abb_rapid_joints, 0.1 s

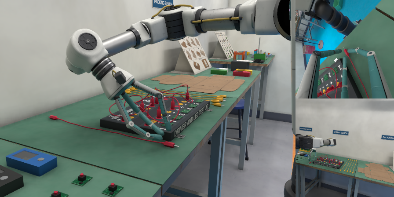R joints 96 18 -106 85 -57 102 -130, 358 -14 842, -67 -19 -72, 69 20 -69, 24, tips 0 -18 200, 15 9 199, -16 9 200. Torso joints 253. Base. Camera 96 605 1102, 43 -87 -25, -90 -44 1
MoveAbsJ [95.7,17.8,-106.1,84.8,-56.5,102.0,-130.1], vmax, fine, tool0;
g_MoveTo 23.6;
Set_thumb [0.0,-18.2,199.6];
Set_index [15.4,9.2,199.4];
Set_middle [-15.9,9.3,199.7];
Set_torso [252.6];
Set_base [0.0,0.0,0.0];

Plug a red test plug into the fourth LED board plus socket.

MoveAbsJ [95.4,17.9,-106.3,84.9,-56.9,101.8,-130.1], vmax, fine, tool0;
g_MoveTo 23.8;
Set_thumb [0.0,-18.3,199.9];
Set_index [16.1,9.2,199.7];
Set_middle [-15.8,9.4,199.5];
Set_base [0.1,0.0,0.0];
